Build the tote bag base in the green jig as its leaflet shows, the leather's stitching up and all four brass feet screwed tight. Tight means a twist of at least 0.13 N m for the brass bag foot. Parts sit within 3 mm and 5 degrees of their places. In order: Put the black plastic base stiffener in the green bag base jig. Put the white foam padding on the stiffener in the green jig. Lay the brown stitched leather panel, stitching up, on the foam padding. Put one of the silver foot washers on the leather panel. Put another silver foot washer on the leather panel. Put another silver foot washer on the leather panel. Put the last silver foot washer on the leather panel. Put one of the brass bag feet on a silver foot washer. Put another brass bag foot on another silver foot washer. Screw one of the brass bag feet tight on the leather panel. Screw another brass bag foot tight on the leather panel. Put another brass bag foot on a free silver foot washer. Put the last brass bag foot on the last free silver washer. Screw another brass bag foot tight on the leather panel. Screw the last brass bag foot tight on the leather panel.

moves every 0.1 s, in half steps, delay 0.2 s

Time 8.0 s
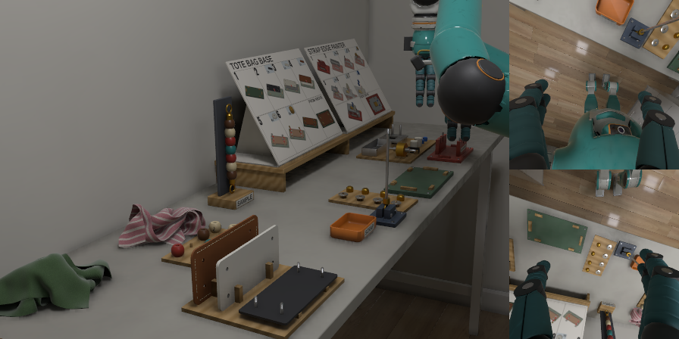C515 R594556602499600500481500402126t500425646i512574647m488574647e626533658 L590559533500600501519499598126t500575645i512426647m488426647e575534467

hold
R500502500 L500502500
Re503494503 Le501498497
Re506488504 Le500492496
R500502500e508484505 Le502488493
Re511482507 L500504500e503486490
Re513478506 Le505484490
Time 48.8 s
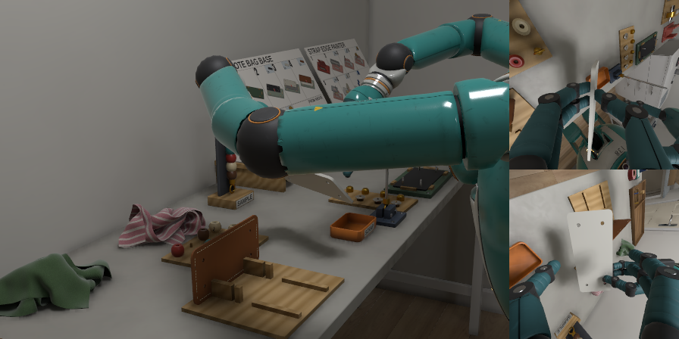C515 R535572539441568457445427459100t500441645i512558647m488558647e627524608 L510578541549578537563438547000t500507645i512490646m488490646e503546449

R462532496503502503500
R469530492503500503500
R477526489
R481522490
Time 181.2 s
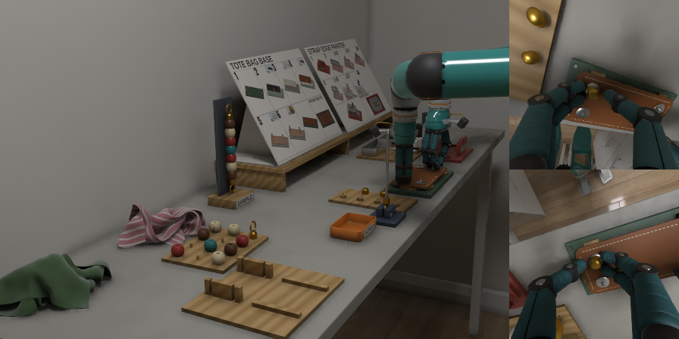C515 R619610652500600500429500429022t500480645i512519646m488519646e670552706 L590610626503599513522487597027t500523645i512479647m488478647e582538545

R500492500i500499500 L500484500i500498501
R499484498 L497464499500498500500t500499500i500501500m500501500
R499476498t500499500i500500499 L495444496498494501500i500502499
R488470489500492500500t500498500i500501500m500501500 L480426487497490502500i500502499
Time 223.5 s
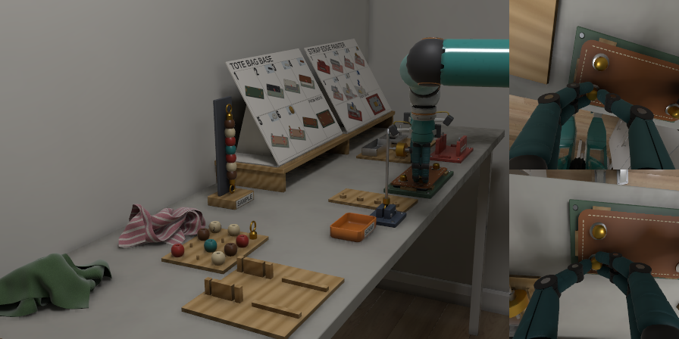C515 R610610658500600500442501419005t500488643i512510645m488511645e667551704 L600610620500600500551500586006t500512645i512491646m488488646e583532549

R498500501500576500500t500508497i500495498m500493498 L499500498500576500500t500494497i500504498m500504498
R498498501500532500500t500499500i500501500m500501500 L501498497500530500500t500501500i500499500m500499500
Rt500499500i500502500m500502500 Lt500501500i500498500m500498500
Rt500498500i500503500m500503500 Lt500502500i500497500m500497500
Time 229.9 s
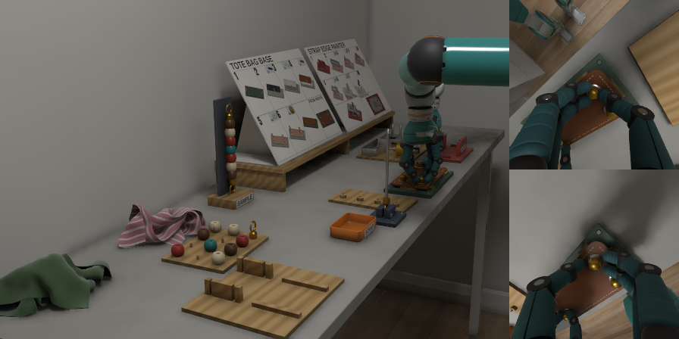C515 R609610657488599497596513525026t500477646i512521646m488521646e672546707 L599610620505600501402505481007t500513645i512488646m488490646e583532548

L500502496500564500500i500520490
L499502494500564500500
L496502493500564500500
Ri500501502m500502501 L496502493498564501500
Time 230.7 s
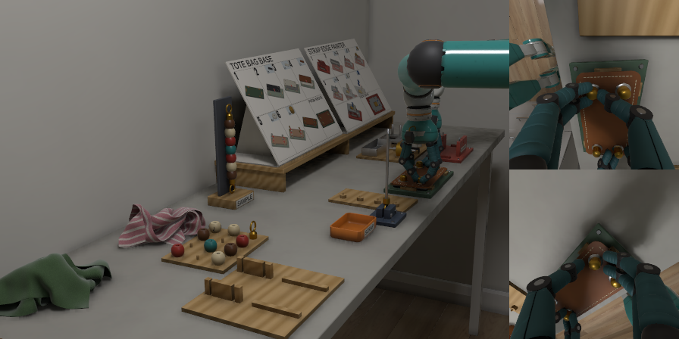C515 R609610657488599497596513524026t500477646i512521646m488521646e672546707 L600610620505600497425505566005t500512645i512490645m488491645e584533550

L490502495499552503500
Rm500503502 L490502495499552503500
Ri500503502 L488502496498550501500
L489502497498550501500
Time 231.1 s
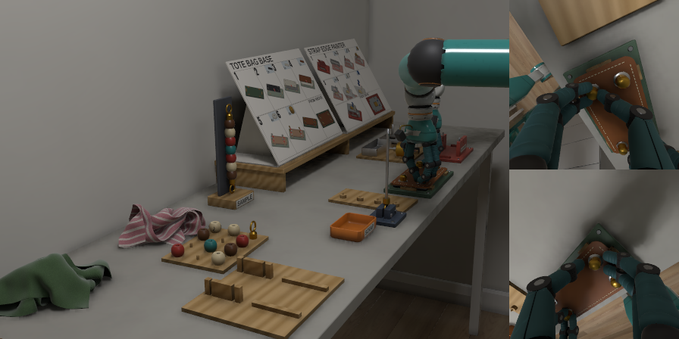C515 R609610657487599498596513525026t500477646i512521646m488521646e671546707 L600610620503600496456505590005t500512645i512490645m488491645e584533551

Rm500503501 L489502497499552503500
L489502497501552502500
Ri500503501 L487502499501540502500
hold
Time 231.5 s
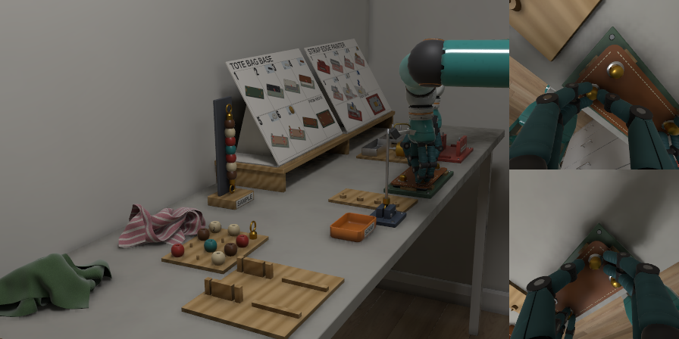C515 R609610657487599498596513525027t500477646i512521647m488521647e671546707 L600610621502600495492505600005t500512645i512489645m488491645e584533552

L487502499499506503500
hold
hold
Ri500503501 L487502499501518502500
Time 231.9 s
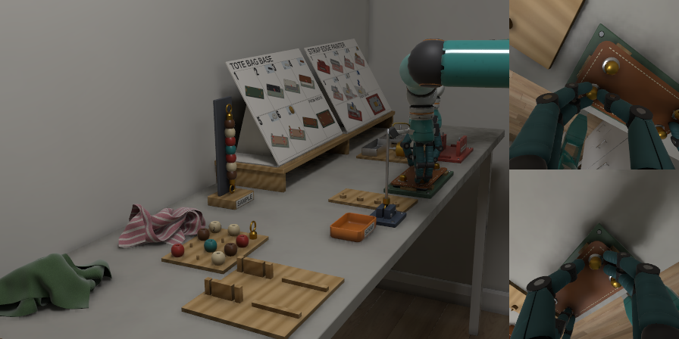C515 R609610657487599498596513525027t500477646i512521647m488521647e671546707 L600610621501600495501505600004t500512645i512489645m488491645e584533552

L486502500501536502500
L487502501501544502500
L487502501500546504500
Rm500503501 L487502501502546503500
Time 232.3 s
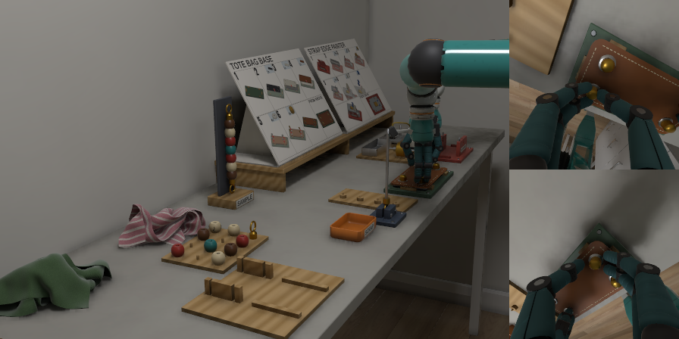C515 R609610657487599498596513525027t500477646i512521647m488521647e671546707 L600610621501600495522505597004t500512645i512489645m488492645e584533552

Rm500503500 L486502504501542502500
Ri500504501 L486502504501526502500i500520491m500516492
hold
Rm500503501
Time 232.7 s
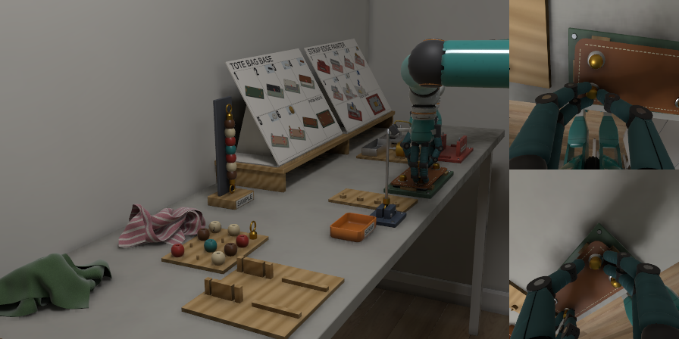C515 R609610657487599498596513525027t500477646i512521646m488522646e672546707 L601610620499600495548505588004t500511645i512488645m488492645e584533552

R500510500
Lt500480490i500516494m500511495
L488500500507500500500t500493497i500506498m500504498
L493496497511500498500t500501500i500499500m500499500
L494496499t500502500i500498500m500498500
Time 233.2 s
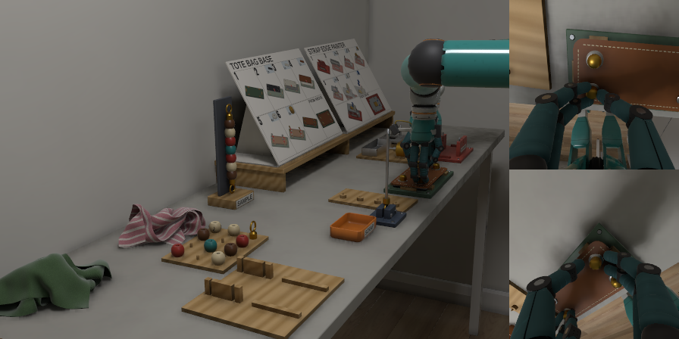C515 R609610657487599498596513525027t500477646i512521646m488522646e672546707 L601610620499600497548503587005t500512645i512488646m488492645e584533551

Lt500502499i500497500m500496500
Rm500502501 L497498502502500499500t500503499i500496500m500495500
Lt500505500i500494500m500489501
Li500496501m500489501
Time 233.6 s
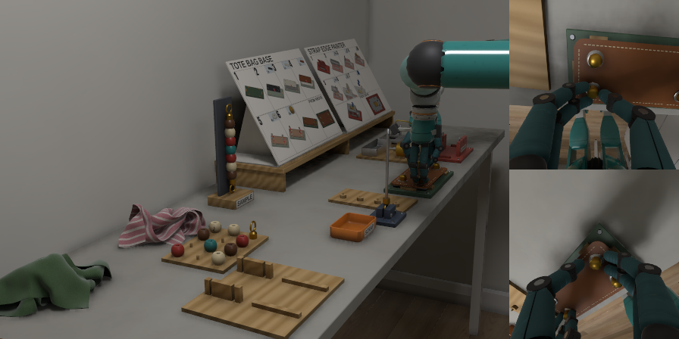C515 R609610657487599497596513525028t500477646i512522646m488522646e672546707 L600610620500600500548500587013t500516645i512484646m488489646e583533549

L498500501i500498501m500493501
Rm500501501 Lm500498500
Ri500503502
Lm500501500
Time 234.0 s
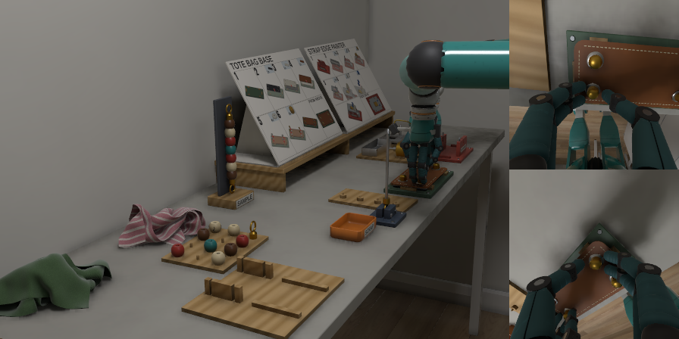C515 R609610657488599498596513525027t500477646i512521647m488522647e672546707 L600610620500600500549500587023t500520645i512480647m488480646e583533549

hold
hold
Rm500501501
hold
L498502501
hold
L498502501
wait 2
L498498501498452501500i500501500
L498498501498404501500e502490503
L498498501500386500500
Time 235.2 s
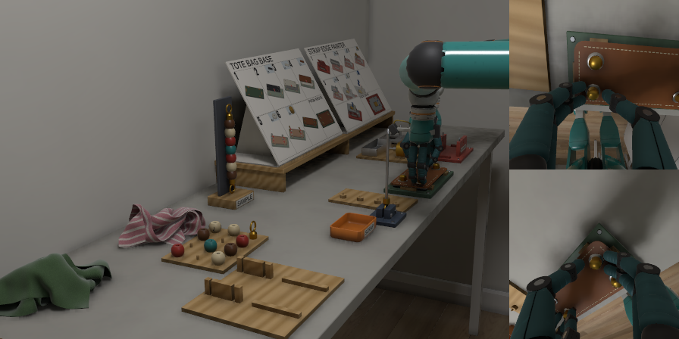C515 R609610657488599498596513525027t500477646i512521647m488522647e672546707 L600610620500600500536500593023t500520645i512480647m488480646e583533549

L498500501500384500500t500497500i500505500m500504500
L497504499500384500500t500496500i500505500m500505500
Ri500504501 L497504499497390499500t500496500i500506500m500505500
L497504499493430497500t500496500i500506500m500505500
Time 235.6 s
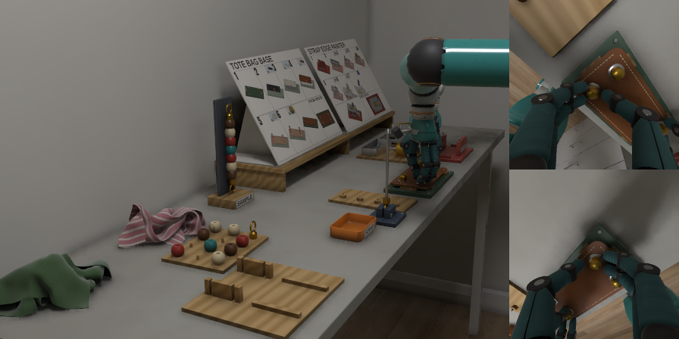C515 R609610657487599498596513525027t500477646i512521647m488522647e672546707 L600610620500600500453500588017t500518645i512484647m488483647e583532549

L498504501493476493500t500496500i500506500m500505500
Rm500500501 Lt500496500i500501499m500501500
Lt500496498i500505498m500504498
L497502499t500486493i500513494m500512495
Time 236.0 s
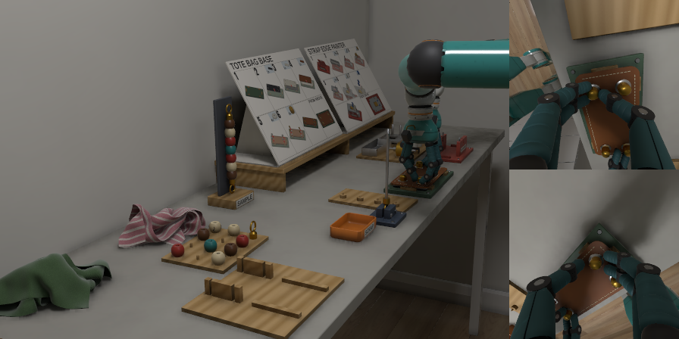C515 R609610657488599497596513525027t500477646i512521647m488522647e672546707 L599610620504600497428505569010t500514646i512488647m488487647e584533550

L496502498498502501500t500477487i500520491m500520491
Rm500501500 L496502498498514501500t500481490i500517492m500516493
L493502497500528500500t500480490
L492502495500536500500t500478488i500516492m500517492
L491502496500536500500t500475486i500517492m500520490
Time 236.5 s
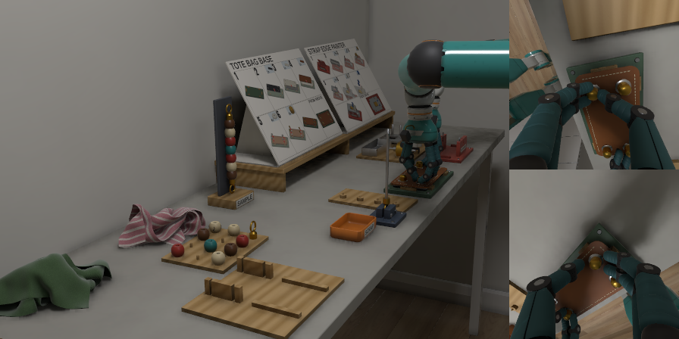C515 R609610657487599497596513525027t500477646i512521646m488521647e672546707 L599610620503600496433505574006t500513644i512491645m488489646e584533550

L492504498500536500500i500511495m500522489
Rm500501501 L492504495498534501500t500478487i500506497
L493504493498522501500t500479488
hold
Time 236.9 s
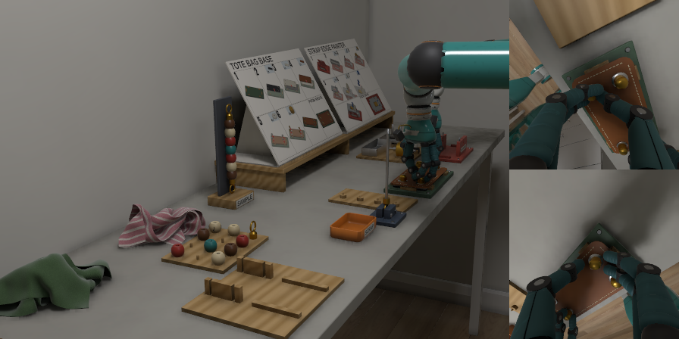C515 R609610657487599497596513525027t500477646i512521646m488521646e672546707 L599610621503600496455505589000t500510643i512505640m488486646e584534551

hold
Ri500505502 L495502492502500503500t500485493i500503499m500518492
L501500494506500506500t500495498i500501500m500506498
R500510500500502500500m500502501 L501500494505500504500t500501500i500499500m500499500
